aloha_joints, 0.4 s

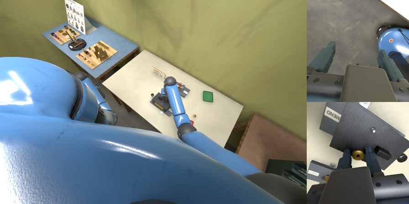R joints -35 25 75 0 -100 -168, 494 73 97, 0 0 -100, -39 92 0, 33. L joints 60 15 95 0 -110 -60, 300 596 123, 0 0 -100, 0 -100 0, 94. Torso joints 801. Base. Camera 87 23 855, 40 16 -90, 38 -93 0
[1.047, 0.258, 1.658, 0.000, -1.916, -1.046, 1.00, -0.609, 0.431, 1.317, -0.001, -1.749, -2.930, 0.35, 0.801, 0.000, 0.000, 0.000]

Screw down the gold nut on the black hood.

[1.047, 0.258, 1.658, 0.000, -1.916, -1.046, 1.00, -0.610, 0.430, 1.319, -0.001, -1.751, -2.928, 0.00, 0.801, 0.000, 0.000, 0.000]
